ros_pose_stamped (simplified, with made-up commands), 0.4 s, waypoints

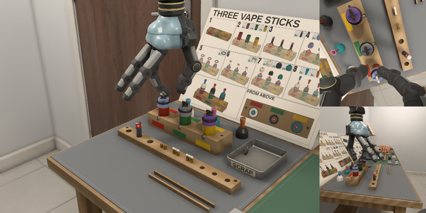R 664 244 125, 1 0 -100, -96 28 -1, 16, tips 0 -21 176, 30 124 157, 0 19 178, -30 124 157. Camera 145 -393 448, 54 73 -42, 79 -61 -3
pose: {position: {x: 0.6645, y: 0.2439, z: 0.1251}, orientation: {x: -0.602, y: 0.799, z: -0.001, w: 0.004}}
gripper: {position: 0.0163}
thumb: {thumb_x: 0.0000, thumb_y: -0.0209, thumb_z: 0.1762}
index: {index_x: 0.0303, index_y: 0.1244, index_z: 0.1573}
middle: {middle_x: 0.0000, middle_y: 0.0187, middle_z: 0.1782}
ring: {ring_x: -0.0303, ring_y: 0.1244, ring_z: 0.1572}

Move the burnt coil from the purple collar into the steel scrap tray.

pose: {position: {x: 0.6745, y: 0.1678, z: 0.1297}, orientation: {x: -0.246, y: 0.969, z: 0.002, w: 0.004}}
gripper: {position: 0.0218}
thumb: {thumb_x: 0.0000, thumb_y: -0.0244, thumb_z: 0.1762}
index: {index_x: 0.0303, index_y: 0.1244, index_z: 0.1572}
middle: {middle_x: 0.0000, middle_y: 0.0223, middle_z: 0.1782}
ring: {ring_x: -0.0303, ring_y: 0.1248, ring_z: 0.1575}
